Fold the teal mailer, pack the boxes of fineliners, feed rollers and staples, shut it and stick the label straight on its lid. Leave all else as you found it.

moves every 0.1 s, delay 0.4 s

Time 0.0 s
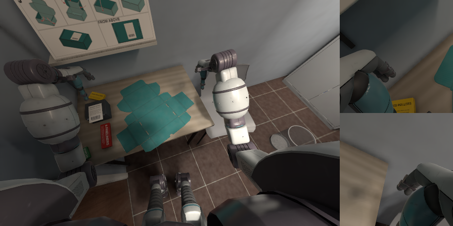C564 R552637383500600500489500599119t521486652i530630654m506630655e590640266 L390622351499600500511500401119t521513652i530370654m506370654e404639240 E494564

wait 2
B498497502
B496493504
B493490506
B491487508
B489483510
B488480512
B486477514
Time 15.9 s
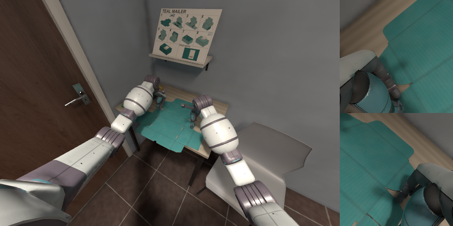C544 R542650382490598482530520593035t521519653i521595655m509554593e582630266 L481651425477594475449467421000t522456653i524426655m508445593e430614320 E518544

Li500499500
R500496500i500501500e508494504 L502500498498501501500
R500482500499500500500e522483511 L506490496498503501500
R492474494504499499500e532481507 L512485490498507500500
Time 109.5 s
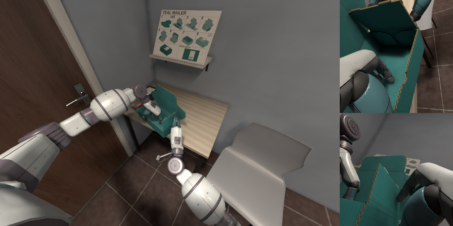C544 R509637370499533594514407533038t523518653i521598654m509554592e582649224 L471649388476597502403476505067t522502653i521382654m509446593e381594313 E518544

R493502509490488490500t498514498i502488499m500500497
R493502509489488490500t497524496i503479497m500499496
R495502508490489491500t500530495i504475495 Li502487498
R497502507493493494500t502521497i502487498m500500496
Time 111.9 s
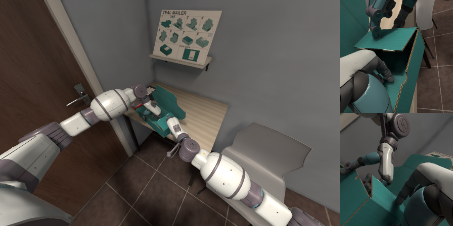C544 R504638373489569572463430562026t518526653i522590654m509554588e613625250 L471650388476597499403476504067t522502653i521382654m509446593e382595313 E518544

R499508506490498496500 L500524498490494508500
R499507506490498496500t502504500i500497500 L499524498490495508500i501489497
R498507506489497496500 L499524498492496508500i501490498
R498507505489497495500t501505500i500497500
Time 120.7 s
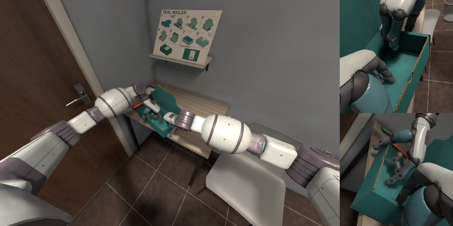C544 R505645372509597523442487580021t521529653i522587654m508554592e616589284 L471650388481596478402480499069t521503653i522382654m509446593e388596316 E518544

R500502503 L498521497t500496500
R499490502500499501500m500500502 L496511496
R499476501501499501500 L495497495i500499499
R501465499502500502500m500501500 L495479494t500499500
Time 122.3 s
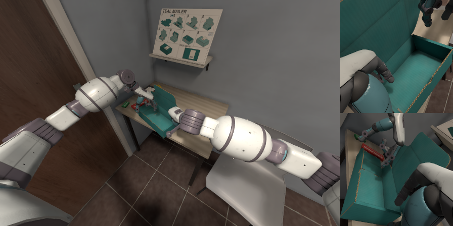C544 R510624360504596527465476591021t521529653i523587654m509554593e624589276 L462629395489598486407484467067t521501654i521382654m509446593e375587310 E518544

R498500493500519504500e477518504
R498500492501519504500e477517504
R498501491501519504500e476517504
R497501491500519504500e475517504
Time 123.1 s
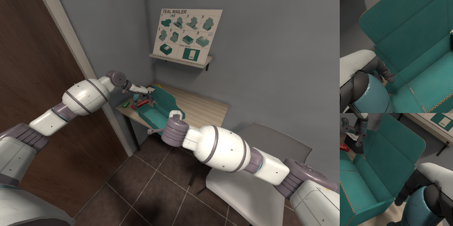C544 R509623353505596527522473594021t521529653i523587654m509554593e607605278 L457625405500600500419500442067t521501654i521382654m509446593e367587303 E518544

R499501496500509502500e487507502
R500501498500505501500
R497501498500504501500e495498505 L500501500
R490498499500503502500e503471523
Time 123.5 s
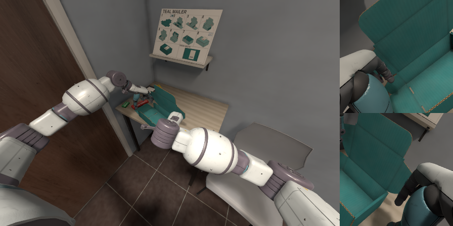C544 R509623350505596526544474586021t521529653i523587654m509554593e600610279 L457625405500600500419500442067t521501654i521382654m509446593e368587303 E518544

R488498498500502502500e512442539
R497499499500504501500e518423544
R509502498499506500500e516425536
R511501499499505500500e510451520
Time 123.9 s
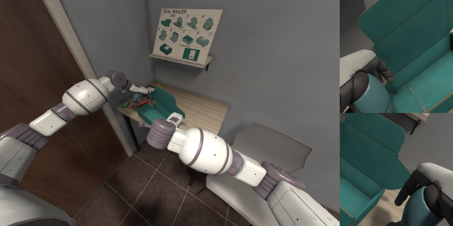C544 R508622349505596526553475581021t521529653i523587654m509554593e596611280 L457625405500600500419500442067t521501654i521382654m509446593e367587303 E518544

Re504481507
hold
hold
hold
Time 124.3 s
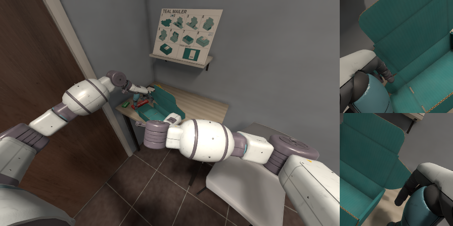C544 R506622348505596527557475578021t521529653i523587654m509554593e601585295 L457625405500600500419500442067t521501654i521382654m509446593e368587303 E518544

hold
R501499499 L500500499
R501498498e500494502 L500499498
R500498498e500492503
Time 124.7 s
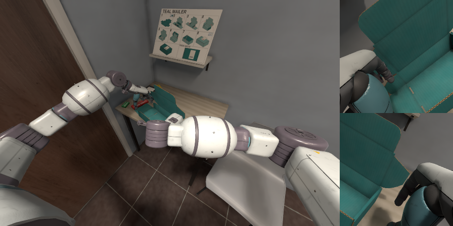C544 R508622348505596526559476577021t521529653i523587654m509554593e602580297 L457625405500600500419500442067t521501654i521382654m509446593e367587303 E518544

L500499499
hold
hold
hold
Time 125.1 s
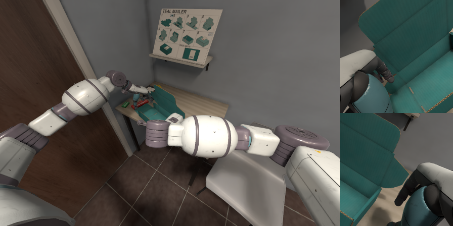C544 R508622347506596526559476577021t521529653i523587654m509554593e602580297 L457625404500600500419500442067t521501654i521382654m509446593e367587303 E518544

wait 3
Rt500497501i500504501m500500503
Rt500486503i500516503m499503520
Rt500473502i501526502m498526548
Rt501468499i506534498m497553554
Rt501471496i503523497m498565540
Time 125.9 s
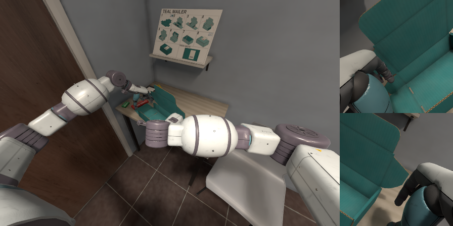C544 R508622347505596526559476577021t521529653i523587654m509554593e602578298 L457625404500600500419500442067t521501654i521382654m509446593e367586303 E518544

Ri506516497m499550515
Rm500528502
Rm500512499
hold
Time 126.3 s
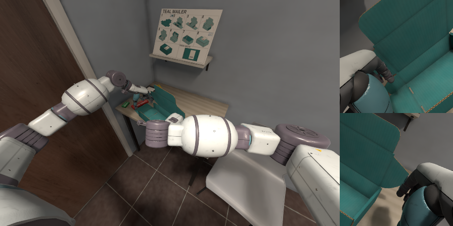C544 R508622347505596526559476577084t521500655i526619656m506589648e602578298 L457625404500600500419500442067t521501654i521382654m509446593e367586303 E518544

hold
hold
hold
hold
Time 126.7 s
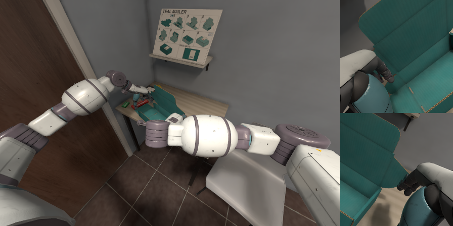C544 R508622347505596526559476577119t522487652i530630654m505630655e602578298 L457625404500600500419500442067t521501654i521382654m509446593e367586303 E518544

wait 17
R494502505498501501500t500507501i500495501m500498500
R487504510497503501500t500511501i500492501m500494500
R483505514497503502500t500513501i500490501m500491500
R483506514497503502500t499512500i500490500m500490500e481504507
R483505514497503502500t499511500i500490500m500489500e482503507
R484504513497503502500t499511500i500490500m500489500e481503507
R484505513497502502500t500511500i500490500m500489500e482505506 L500500500
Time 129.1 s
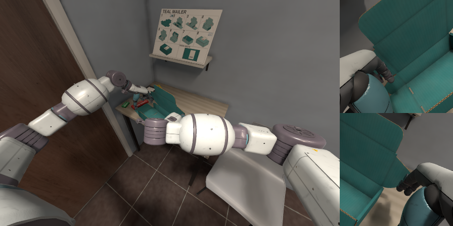C544 R504623350505597523561479576109t522495653i530623655m505626655e597580299 L457625404500600500419500442067t521501654i521382654m509446593e367586303 E518544

R484506513497502502500t500511500i500489500m500489500e482504505
R484506514497503502500t500511500i500489500m500489500e481504505
R483505513497503503500t500510500i500489500m500489500e481502506
R483506513497503503500t500508500i500489500m500489500e483495508
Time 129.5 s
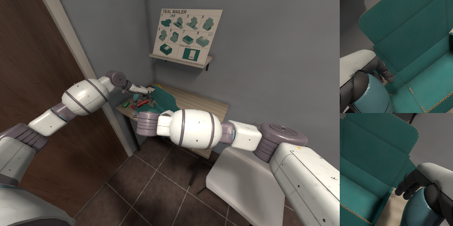C544 R498625354503598519564484575085t521507653i530612655m505614655e591582301 L457625404500600500419500442067t521501654i521382654m509446593e367587303 E518544

R484505513497502502500t500508500i500489500m500489500e484487511
R485505513497502502500t500508500i500489500m500489500e484489509
R485507511497502502500t500509500i500494500m500489500
R488507510498502502500t500508500i500494500m500495500
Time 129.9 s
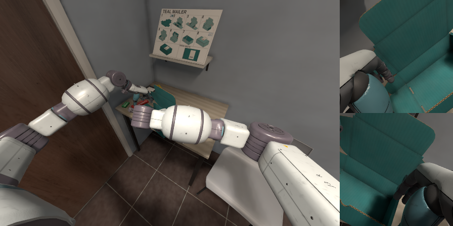C544 R492627360501599514568489573058t521521653i530598655m506600655e584583304 L457625404500600500419500442067t521501654i521382654m509446593e367586303 E518544

R491509507499502501500t500503500i500496500m500495500
R495510505t500499500i500499500m500499500
R497510503500500501500t501506498i500494498m500496499
R498509501t500501500i500499500m500498500
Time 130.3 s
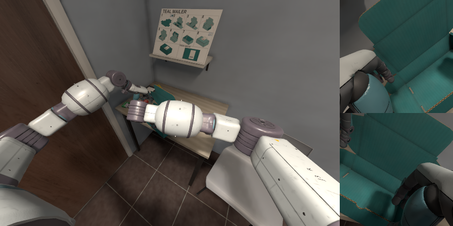C544 R485630365499600509570495571035t521530653i530585655m506586655e577580307 L457625404500600500419500442067t521501654i521382654m509446593e367586303 E518544

R499509500t500503500i500497500m500499500
R500509500t501509498i500494499m500497499
R500508500t500499500i500501500m501500500
R500508500m500501500e499500500
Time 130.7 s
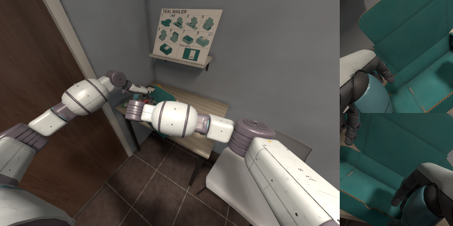C544 R482634367498600508571496570027t521534653i530581654m506582655e573582307 L457625404500600500419500442067t521501654i521382654m509446593e367586303 E518544

R500508500m500501501
R500508501t500498501
R500509500
R500508500
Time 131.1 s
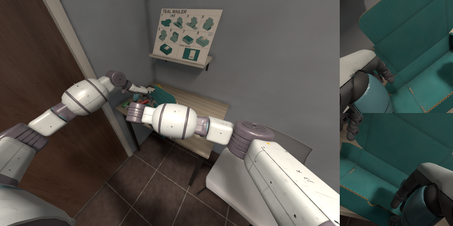C544 R482638367497600508571497570019t522539652i530578654m506580654e573584306 L457625404500600500419500442067t521501654i521382654m509446593e367586303 E518544

R500508500
R500508500
R500508500
hold
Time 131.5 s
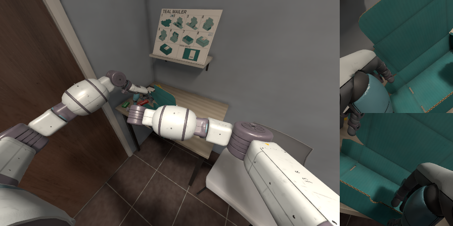C544 R482641367497600508571497570025t521535653i530581654m506581655e572585306 L457625404500600500419500442067t521501654i521382654m509446593e367586303 E518544

R500502500
hold
hold
hold
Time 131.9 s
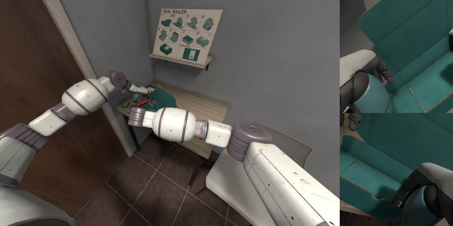C544 R482644367497600508571497570025t521535653i530581654m506580655e572586305 L457625404500600500419500442067t521501654i521382654m509446593e367586303 E518544

hold
Rt500501500m500499500
Rt500504500i500497500m500495500
Rt500505500i500495500m500494500
Rt500505500m500494500
Rt500505500i500495500m500494500
Rt500504500i500495500m500494500
Rt500504500i500495500m500494500
Rt500505500i500495500m500494500
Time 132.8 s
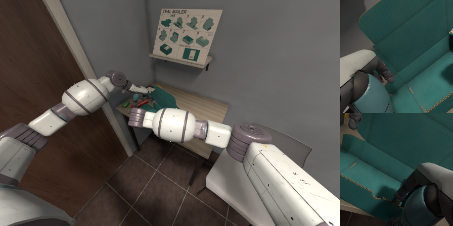C544 R482644367497600508571497570017t522539653i530577655m506576655e572587305 L457625404500600500419500442067t521501654i521382654m509446593e367586303 E518544

Rt500505500i500495500m500495500
Rt500505500i500495500
Rt500502499i500498500m500498499
Rt501509497i500496498m500496498
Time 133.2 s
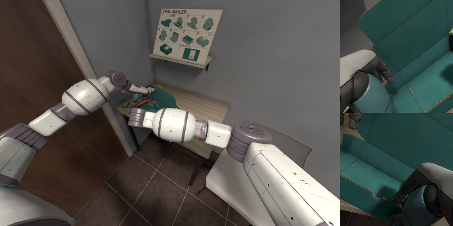C544 R482644367497600508571497570007t522544653i530572655m506569655e572587305 L457625404500600500419500442067t521501654i521382654m509446593e367586303 E518544

Rt501517494i500491496m501493496
Rt502522492i500488495m501491496
Rm501491495
hold
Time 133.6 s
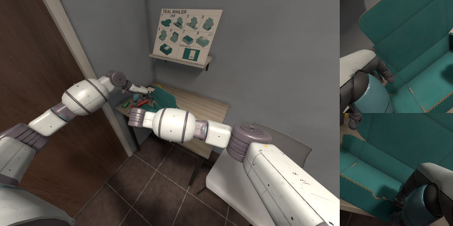C544 R482644367497600508571497570000t522546654i530567655m506566656e572587305 L457625404500600500419500442067t521501654i521382654m509446593e367586303 E518544

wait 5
R513500498500494500500 L500500494497494498500
R525500497500487500500e538490495 L499501488494488496500
R534500497500484500500e549486492 L500501483493485495500e486495487
R533500498499483500500 L501500481494485494500
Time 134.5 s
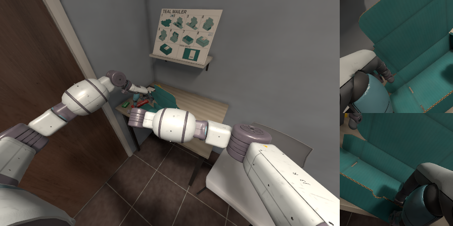C544 R482644367497600508571497570000t522548653i531566654m506566655e572587305 L457625404500600500419500442067t521501654i521382654m509446593e367586303 E518544

R532500499499483500500 L501500480494484494500
R531500500500483500500 L501502479494484493500
R531500501500484500500e544486484 L503501478495485493500
R532500501500484500500e542484483 L504501476496485493500
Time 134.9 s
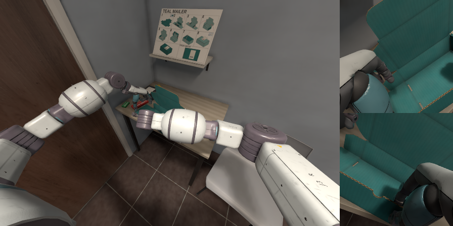C544 R491644366496600507558496581000t522548653i531566654m506566655e589582302 L457625399506600493429499430067t521501654i521382654m509446593e362585298 E518544

R531500502499483501500e541484482 L506501474496485493500
R531500503499483501500e539486480 L507502472496485492500
R530500503500483500500e537486480 L509502472496485492500
R531500504500484500500e534485479 L509501471497485492500
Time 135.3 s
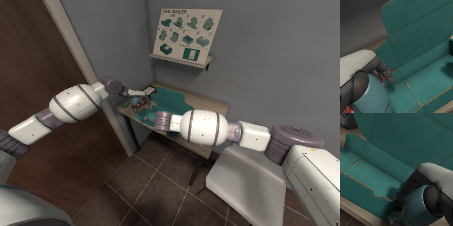C544 R502644366495600506540496591000t522548653i531566654m506566655e602579297 L458625391516598488444499417067t521501654i521382654m509446593e358584293 E518544

R530500505500484500500e531485480 L511503470497485492500
R530500505499483501500e529484480 L512501469497485492500
R529501505499483501500e526485482 L515503467497485491500
R530500507500484500500e524483483 L517502467499485491500
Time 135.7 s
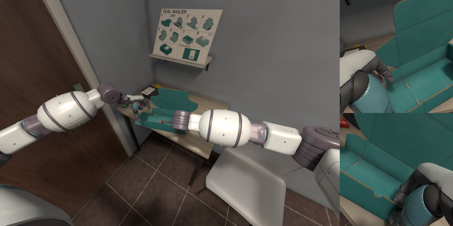C544 R515644367494600505517496598000t522548653i531566654m506566655e618572290 L461625380529595488463500407067t521501654i521382654m509446593e351581284 E518544

R528500507500484500500 L519504466499485492500e502526477
R528500508500483500500 L520503465499485492500e508536475
R527500508499483501500 L522503465500485492500e514544474
R526500509499485500500 L523503467500486492500
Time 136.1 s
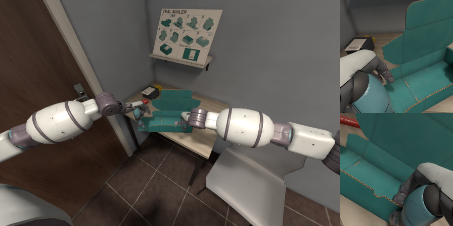C544 R527644369493600503494497600000t522548653i531566654m506565655e630566282 L467626368542590493484499401067t521501654i521382654m509446593e347581276 E518544

R516500506500490500500 L516502479500491495500
L507501492
hold
hold
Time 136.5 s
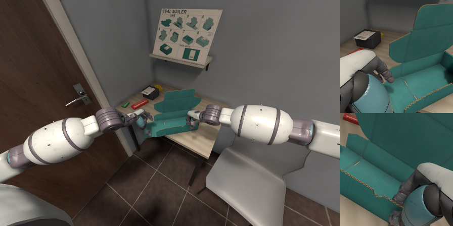C544 R538644372492600501471497596000t522548653i531566654m506565655e637558277 L475626354553584503506500400067t521501654i521382654m509446593e349594266 E518544

hold
R500500500
hold
hold
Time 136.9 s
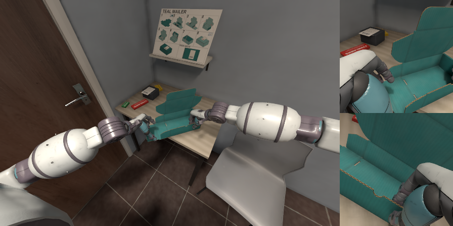C544 R542644373492600501462496593000t522548653i531566654m506565655e639555276 L480626349557582508514500401067t521501654i521382654m509446593e353602262 E518544

hold
hold
hold
hold
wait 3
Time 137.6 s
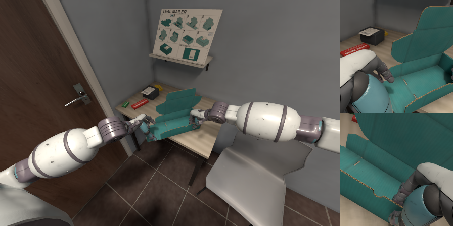C544 R542644373492600500462497593000t522548653i530567654m506566655e639555276 L480626349557582507514499401067t521501654i521382654m509446593e353602262 E518544

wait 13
Rt502515495i499492497m500494498
Rt500504499i500498499m500498499
Rt500499500i500501500m500501500
hold
Rt500499500i500501500m500501500
hold
Rt500497500i500503500m500503500
Rt500493500i500508500m500509500
Rt499489499i500511500m500512499
Rt499489499i499512500m500513499
Rt500489500i499511500m500512500
Ri499508500
hold
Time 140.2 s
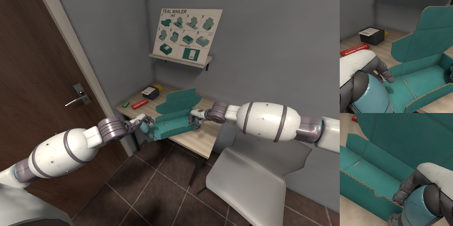C544 R542644373492600500462497593011t522542653i531573654m506573655e639555276 L480626349557582507514499401067t521501654i521382654m509446593e353602262 E518544

Rt500499500
hold
hold
hold
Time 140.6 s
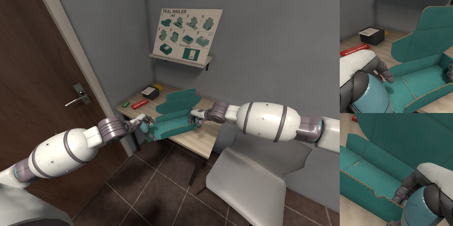C544 R542644373492600500462497593037t522529653i530587654m506587655e639555276 L480626349557582507514499401067t521501654i521382654m509446593e353602262 E518544

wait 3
R500486500t500497500i500502500m500502500
R500472499t500495500i500505500m500505500
R499459497499497499500e504471500
R497458493497493498500e502465503
R495455492496488496500e499460505
R494463493495484494500
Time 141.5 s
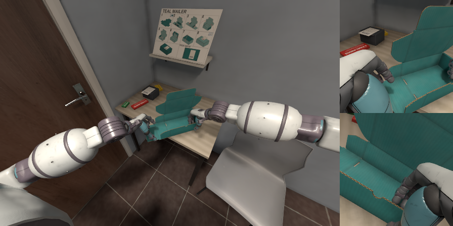C544 R542641373492600501462496593039t522528653i530588654m506588655e639555276 L480626349557582507514499401067t521501654i521382654m509446593e353602261 E518544

R496485512496483494500
R499514530497483495500
R501528535499488498500
R500525530501493499500
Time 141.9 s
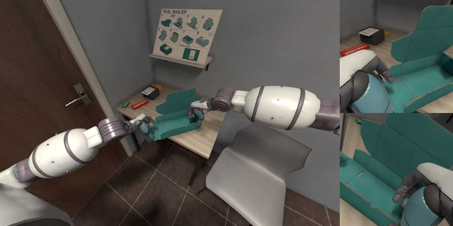C544 R541624371496600497452501588046t522525653i530592654m506592655e640542277 L480626349557582507514499401067t521501654i521382654m509446593e353602262 E518544

R500522523501495499500e485514513
R499522520502496500500e485514513
R498528517
R497535513501499500500
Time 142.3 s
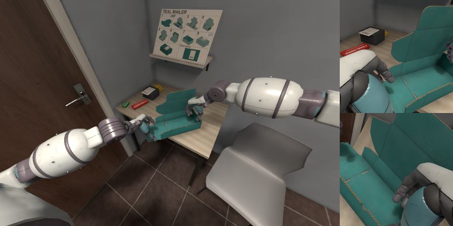C544 R540628381503600494435507576046t522525653i530592654m506592655e633541284 L480627349557582507514499401067t521501654i521382654m509446593e353602261 E518544

R498535508
R499531504e492516504
R500524501
R499517500
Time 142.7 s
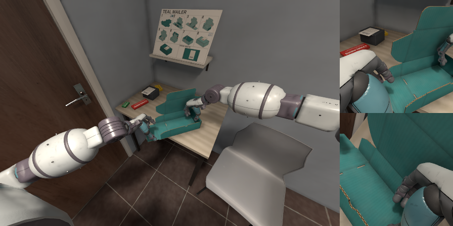C544 R540639389503600495432506573046t522525653i530592654m506592655e627547290 L480626349557582507514499401067t521501654i521382654m509446593e353602262 E518544

R500511499
hold
hold
hold
